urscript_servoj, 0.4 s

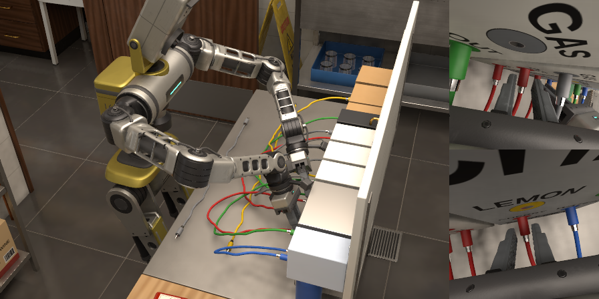R joints 94 27 -118 93 -118 65 -104, 545 -147 106, 44 -15 -88, 1 -98 18, 23. L joints 67 29 -86 90 58 -30 82, 545 -31 130, 46 -66 -60, 1 -67 75, 23. Torso joints 450. Base. Camera 812 -1283 1297, -31 72 -62, 93 36 -4
servoj([1.6479, 0.4667, -2.0548, 1.6245, -2.0613, 1.1272, -1.8232]) # right
rq_move(202) # right
servoj([1.1659, 0.5050, -1.5049, 1.5763, 1.0188, -0.5212, 1.4325]) # left
rq_move(202) # left
set_torso([0.450])
set_base([0.000, 0.000, 0.0000])

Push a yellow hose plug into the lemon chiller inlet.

servoj([1.8047, 0.5163, -1.9859, 1.8424, -1.9542, 1.2941, -1.7562]) # right
servoj([1.2412, 0.7732, -1.4835, 1.8977, 1.0557, -0.6071, 1.4935]) # left
